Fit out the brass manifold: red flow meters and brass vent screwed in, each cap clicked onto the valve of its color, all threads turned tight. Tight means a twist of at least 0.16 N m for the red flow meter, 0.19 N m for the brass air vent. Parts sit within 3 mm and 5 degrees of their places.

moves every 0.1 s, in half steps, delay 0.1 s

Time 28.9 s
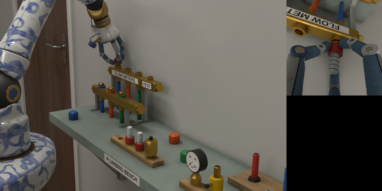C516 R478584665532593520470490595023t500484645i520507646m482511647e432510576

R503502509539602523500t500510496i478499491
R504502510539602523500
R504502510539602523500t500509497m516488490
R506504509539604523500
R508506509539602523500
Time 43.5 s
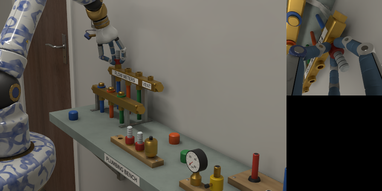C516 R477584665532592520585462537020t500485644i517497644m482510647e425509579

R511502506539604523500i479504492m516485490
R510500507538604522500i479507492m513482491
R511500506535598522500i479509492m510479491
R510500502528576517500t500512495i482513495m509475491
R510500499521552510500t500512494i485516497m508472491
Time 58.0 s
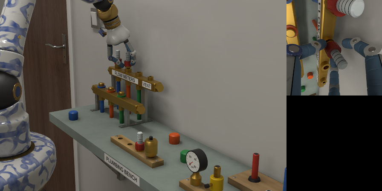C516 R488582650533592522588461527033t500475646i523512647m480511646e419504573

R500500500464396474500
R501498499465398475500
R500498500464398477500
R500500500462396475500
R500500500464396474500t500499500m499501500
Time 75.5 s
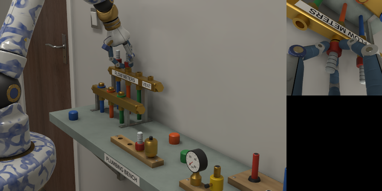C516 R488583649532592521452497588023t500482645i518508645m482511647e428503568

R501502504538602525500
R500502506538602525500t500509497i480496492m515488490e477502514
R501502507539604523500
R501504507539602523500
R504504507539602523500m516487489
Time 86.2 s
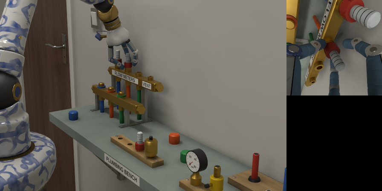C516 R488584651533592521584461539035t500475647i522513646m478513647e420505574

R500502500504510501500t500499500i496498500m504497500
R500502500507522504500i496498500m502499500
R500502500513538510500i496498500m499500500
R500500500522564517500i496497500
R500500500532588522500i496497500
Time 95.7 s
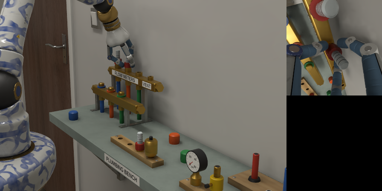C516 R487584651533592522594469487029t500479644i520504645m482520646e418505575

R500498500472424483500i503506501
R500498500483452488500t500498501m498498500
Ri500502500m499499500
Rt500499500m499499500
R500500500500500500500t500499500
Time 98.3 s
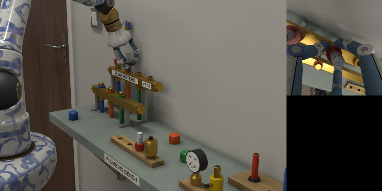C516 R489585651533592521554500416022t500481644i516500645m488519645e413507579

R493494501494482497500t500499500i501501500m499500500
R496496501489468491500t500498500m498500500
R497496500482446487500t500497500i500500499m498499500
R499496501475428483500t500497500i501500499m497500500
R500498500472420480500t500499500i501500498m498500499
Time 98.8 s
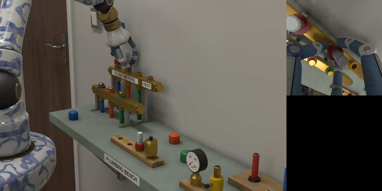C516 R487584651533592522576488437029t500479644i519503646m484521646e414506578

R500500500472418480500t500501500
R501500499472418480500t500500501i503504500m498498500
R501498499472420480500t500497502i504508502m496496501
R500498500471420481500t500496502i504508502m495495501
R500500500472424483500i502506501
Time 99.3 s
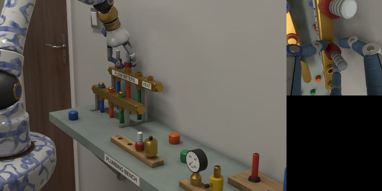C516 R488584651533592522593464510033t500477645i522508646m480518646e418505575

R500500500483452488500t500498501m498498501
Ri500502500m499498500
Rt500499500m499499500
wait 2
Ri500501500
Rt500504500i496498500m503497500
R500502500500502500500
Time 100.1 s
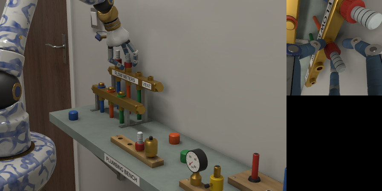C516 R488584651533592522583461539037t500473646i523513646m477514646e420504574

R500504500501504501500t500504500i496498500m503497500
R500502500503508503500t500499500i496498500m504498500
R501502499506516503500i496498500m499500500
R500502500510528507500i496498500
R499500501518550513500i496498500m499501500
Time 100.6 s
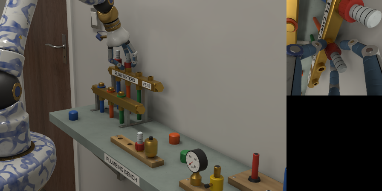C516 R488584651533592521586462533029t500475647i517510646m480512647e420505574

R500500500527578519500i496498500
R500500500534596523500i496498500
R500500500535602525500t500503499i496498498m504497498
R501500499536604526500t500509497i489494494m511492495
R499500499538604525500t500514494i482491489m518488491
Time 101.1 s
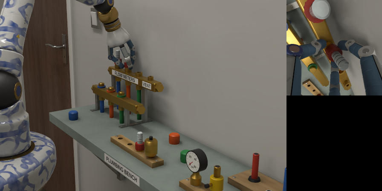C516 R488584651533592521589478460028t500475646i515507647m479514647e416506577

R497500500529580519500t500512494i480492488m518486490e477508514
R496500501515540510500t500509496i480496489m515484491
R496498501i479499490m511481492
R494498500500502500500m510479492
Ri479500490
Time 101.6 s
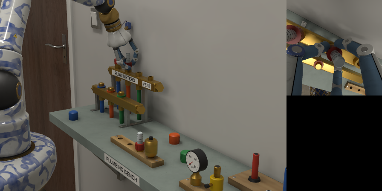C516 R488585651533592522554500416021t500482644i515500645m486518645e413507579

Ri479501490m509478492
R499498499
Ri478502490m509477491
Ri478503490m509477491
Rm509476491
Rt500505498i488498495m508488495
Rt500501499i498500499m501498499
Rt500499500i501501500m499500500
Rt500499500m498500500
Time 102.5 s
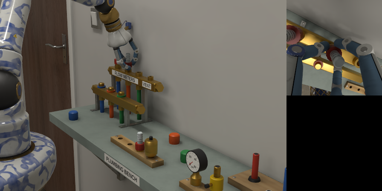C516 R489584651533592521554500416023t500481644i516499645m486518645e413507580

R497500500t500498500i501502499m498500500
Rt500497500i501502499m497500500
Rt500497500i502502499m496500500
Rt500499500i501502500m496500500
Rt500501500i501502500m498500500
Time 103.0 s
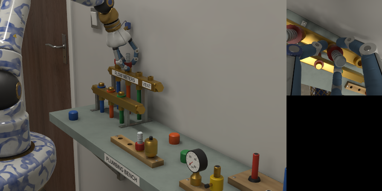C516 R488585651533592521554500416031t500477644i520502645m481520645e413507579

Ri500501500m501500500
Rm502499500
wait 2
R499496501500498500500
R496494501499494499500
R497496500493482496500
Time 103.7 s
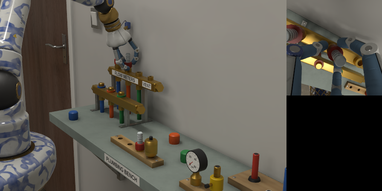C516 R488584651533592521556499417029t500479644i520503645m482519645e413507579

R500498500489468491500m501500500
R500498500480442486500i499499500
R500498500472418480500
R500498500466406477500
R500500500466404477500
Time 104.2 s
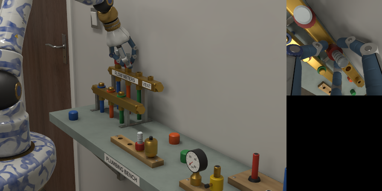C516 R488584651533592521590476463029t500479644i519503645m483519645e416506577

R500498500466402477500t500497501i504506501m497497501
R500498500465402475500t500496502i504509501m496496501
R500500500465404475500m496496501
R500500500466404477500
R501498499466404477500
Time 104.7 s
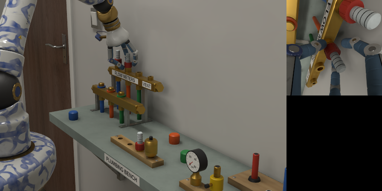C516 R488584651533592521580461546035t500475646i523511646m479515646e420505574

R501498499468410478500
R500500500479442487500
Rt500501499
hold
hold
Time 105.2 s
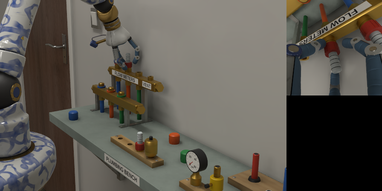C516 R488584651532592521540466585036t500474646i523512646m479515646e423504572

hold
hold
Rt500502499
R503500500
hold
Rt500502500
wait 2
R500502500t500499500i496499500m503496500
R500504500500504500500t500498500
R501502501501506501500i496499500m503496500
R501502501504510501500i496499500m504497500
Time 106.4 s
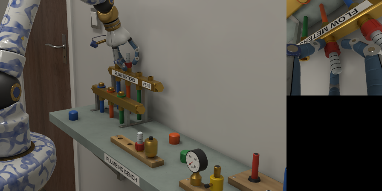C516 R488584651532592521542466584033t500473646i520511646m481512646e423504572

R501500499508522506500i496499500m504497500
R499500499514536509500t500499500i496498500m504498500
R497500500522560515500i496498500m500499500
R499500499528582520500i496498500m500499499
R499500499531592523500i496498500m500499499
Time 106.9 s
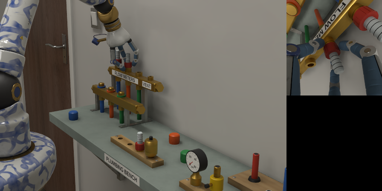C516 R488584651533592522571461558029t500471646i515509646m483511647e422504573

R500500500534594523500i498499500
R500500500534594523500t500509497i490494494m512491494
R499500499534594523500t500518493i479488486m524484486
R499500499534594523500t500523490i472484478m530479478
R496500499534594523500i472488479
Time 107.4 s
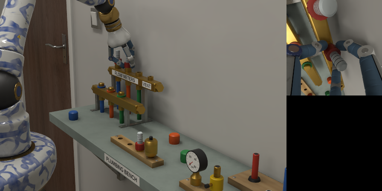C516 R489584651533592522592474472020t500479644i513503645m488515646e418505576

R494498500534594523500t500516492i471492480m523475480
R493498498531588523500i471495481m519473481
R493496498520556514500t500513493i471499482m516470482
Ri472502484m512469483
Ri473505485m510468484
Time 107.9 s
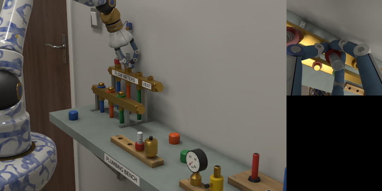C516 R489585651533592521554500416016t500483642i511494642m498518643e414507579

Rt500515493i473496483m517474482
Ri475495484m518476483
R487492498t500507497i483500490m510480489
R486488497t500493502i503511501m489491501
R485474495t500483504i518520504m473500505
R483456491t500482504i521522504m469502505
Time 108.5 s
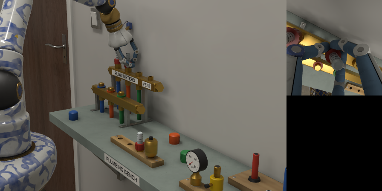C516 R489585651533592521554500416017t500482643i512495643m500518642e414507579

R483442480497498500500t500488502i520520502m470501503
R495446466493496501500t500496500i508509500m483500500
R507478435491494503500i501503500m496499500e495478463
R511514408489492505500m502498500
R513534398487490507500i498499500m504499500
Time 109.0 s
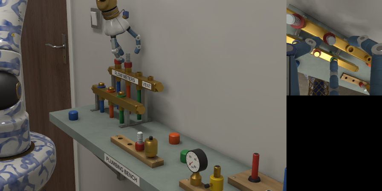C516 R487574643532593519556498417058t500465646i532519646m466518646e412502572

R516538396487490504500
R516538396487490504500
R514538397486492505500
R517538397487492507500
R516538398487490507500
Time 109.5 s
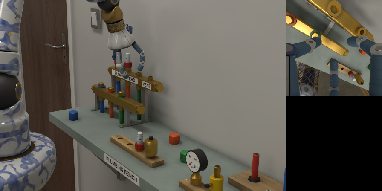C516 R491584615526596511564492423055t500465646i531518646m470517647e414497559

R514536397487490507500
R516536398489492505500
R516538398489492505500
R514538397487490507500
R516536398487490507500
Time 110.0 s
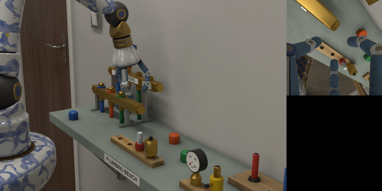C516 R495595584518598503571489431054t500465646i531518646m470517647e418495551

R516536398487492507500
R516534407489492505500
R513530418489490505500
R509524441490492504500
R506518463493494504500
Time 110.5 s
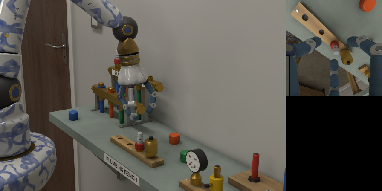C516 R498603561513599495577487438054t500465646i531518646m470517647e423495551

R503510483
hold
hold
hold
R501510496t500504500i496498500m504498500
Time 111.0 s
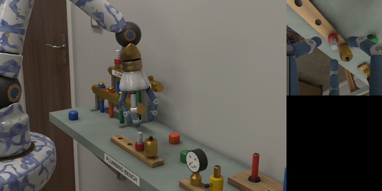C516 R498606556511599492579487440054t500465646i531518646m470517647e425496552

R502526493
R503544489t500504500i496498500m504498500
R503556483497500500500t500504500i496498500m504498500
R503558483t500504500i496497500m504498500
R502552487t500504500m504497500
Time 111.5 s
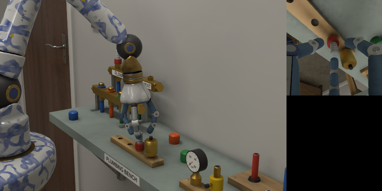C516 R499616553511599491579486440043t500471646i525515646m475515647e430499556

R502540493t500504500i496498500m504497500
R501528496t500504500i496498500m504497500
R501514499t500504500i496498500m504498500
Rt500504500i496498500m504498500
Rt500504500i496498500m504498500
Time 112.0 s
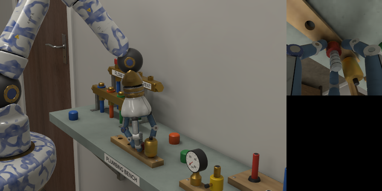C516 R499624552511599491579486440029t500478646i520512646m481511647e436502560

Rt500504500i496498500m504498500
Rt500499500i496497500m500500499
Rt500501500i500499500m501499499
Rt500506498i494496497m508495497
Rt500510496i490494494m513492494
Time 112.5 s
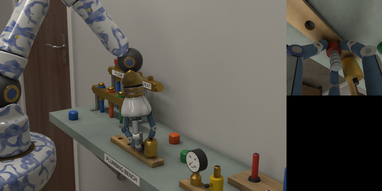C516 R499624552511599491579486441025t500479647i517510647m482510647e436502560

R500496500t500510496i489494494m513492494
R500482500500494500500
R500466506500484500500
R498452532500474503500m511493494
R498446564500468503500
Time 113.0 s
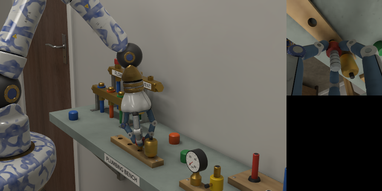C516 R499619553511599492583486447023t500480646i516509646m483510646e434501558

R497444586500464503500
R498446596500462503500t500511495i489494494m513492493
R500446598500464503500t500512495i487493494m514491493
R498446599500464503500t500513494i485493493m516490492
R498446599501462501500
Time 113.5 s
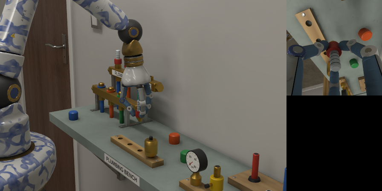C516 R499605577511599495597488477022t500480646i516509646m484510646e427498557

R498448599503462503500m516489491
R498448599501464501500i486492492
R498446599501464501500
R498446596501464501500
R498448596503464500500
